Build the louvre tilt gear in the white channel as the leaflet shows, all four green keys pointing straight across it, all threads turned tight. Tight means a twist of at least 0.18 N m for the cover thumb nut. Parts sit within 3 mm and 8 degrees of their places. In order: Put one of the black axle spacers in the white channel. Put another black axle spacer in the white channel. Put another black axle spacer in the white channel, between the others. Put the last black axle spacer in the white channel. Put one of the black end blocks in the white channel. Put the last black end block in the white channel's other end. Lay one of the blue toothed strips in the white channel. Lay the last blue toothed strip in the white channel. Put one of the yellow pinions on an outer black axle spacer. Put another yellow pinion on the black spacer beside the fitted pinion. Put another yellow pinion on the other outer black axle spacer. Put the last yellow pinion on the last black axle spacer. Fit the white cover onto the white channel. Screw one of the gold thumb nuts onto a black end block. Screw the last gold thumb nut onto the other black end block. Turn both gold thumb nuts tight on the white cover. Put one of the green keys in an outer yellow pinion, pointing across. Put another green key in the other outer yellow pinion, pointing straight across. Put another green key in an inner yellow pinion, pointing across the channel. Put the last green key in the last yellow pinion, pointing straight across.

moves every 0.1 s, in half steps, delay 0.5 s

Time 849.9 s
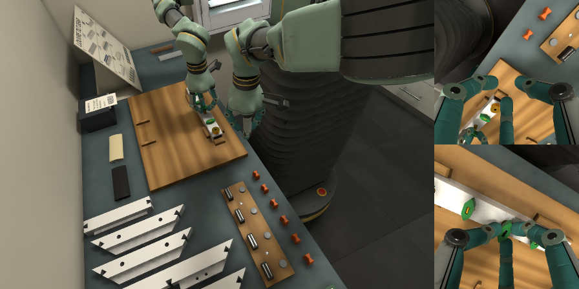C550 R475632407500600501535501406015t500484647i513507646m486507646e449563471 L507615362500600500502500400026t500521647i518489647m482489646e538525307

R501510502
R503508501
hold
R503502501
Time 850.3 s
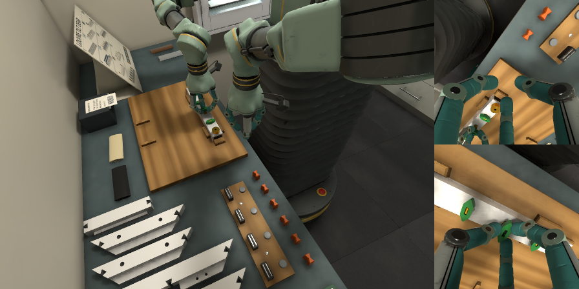C550 R475633407499600500536501407015t500484647i513507646m486507646e449565471 L507615362500600500502500400026t500521647i518489647m482489646e538525307

hold
hold
hold
Rt500502499i498498499m502499499
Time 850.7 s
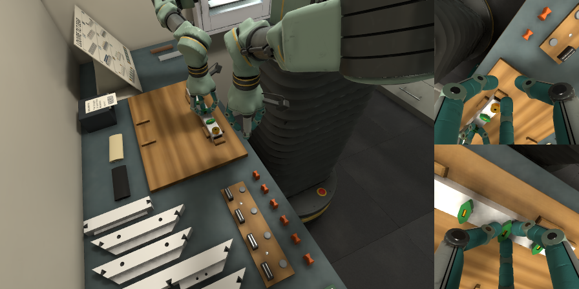C550 R475635407499600500536501407015t500484647i513507646m486507646e449566471 L507615362500600500502500400026t500521647i518489647m482489646e538525307

Rt500500501i499500500m501500500
Rt500499500i501501500m499501500
Rt500497500i503501500m497501500
Rt500496499i504502500m496502500
Rm496502500
Ri503502500
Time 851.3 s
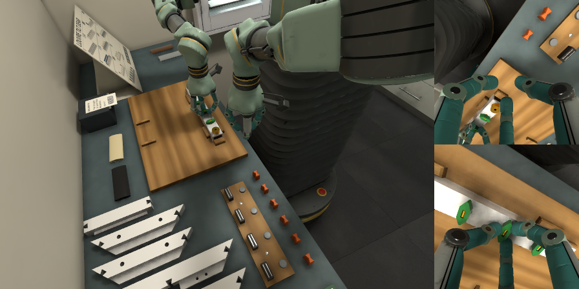C550 R475635407499600500536501407015t500484647i513507646m486507646e449567471 L507615362500600500502500400026t500521647i518489647m482489646e538525307

Rt500499500
R501488502
R501474502
R500452511500498500500
